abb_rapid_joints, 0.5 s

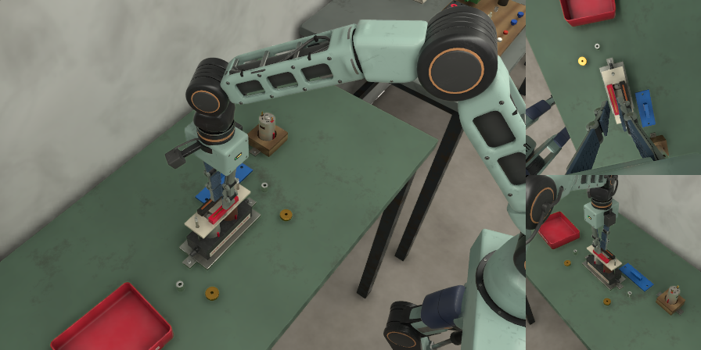R joints 11 35 15 83 -9 63 -64, 590 -15 1014, 0 0 -100, 93 -36 0, 19. Torso joints 374. Base. Camera 333 531 1841, 19 -59 -79, -95 -31 1
MoveAbsJ [11.4,35.4,14.7,82.8,-9.4,62.9,-63.8], vmax, fine, tool0;
g_MoveTo 18.6;
Set_torso [374.3];
Set_base [0.0,0.0,0.0];

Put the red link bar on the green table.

MoveAbsJ [11.3,36.3,14.4,83.5,-9.8,61.4,-63.6], vmax, fine, tool0;
Set_base [-0.1,-0.1,0.0];
